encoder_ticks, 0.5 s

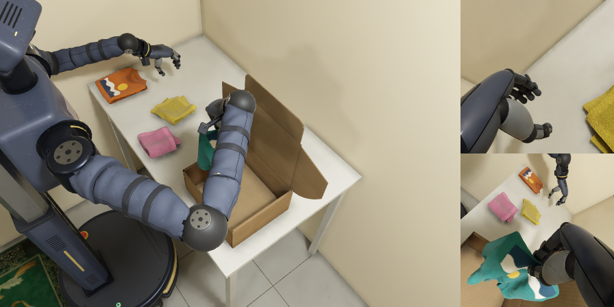R joints 94 67 -87 111 117 -67 -52, 459 -221 1091, 11 -1 -99, 0 100 -1, 1, tips 14 35 125, 19 50 125, 4 51 125, -13 47 122, -28 48 109. L joints 15 46 -21 110 29 -60 27, 556 295 903, 17 -1 -98, -98 9 -17, 50, tips 15 -14 125, 21 -79 125, 4 -79 125, -13 -80 122, -28 -82 109. Torso joints 744. Base. Camera 79 -804 1933, 34 48 -81, 81 -58 0
3122,2814,1054,3310,3383,1286,1452,1,14,35,125,19,50,125,4,51,125,-13,47,122,-28,48,109,2213,2568,1813,3299,2373,1364,2359,50,15,-14,125,21,-79,125,4,-79,125,-13,-80,122,-28,-82,109,744,0,0,2048

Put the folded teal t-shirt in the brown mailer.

3093,2883,1078,3246,3428,1222,1328,0,17,59,116,19,38,121,4,45,122,-12,47,121,-28,48,109,2213,2569,1813,3299,2373,1365,2359,51,15,-14,125,21,-80,125,4,-79,125,-13,-79,121,-28,-82,109,744,0,0,2048
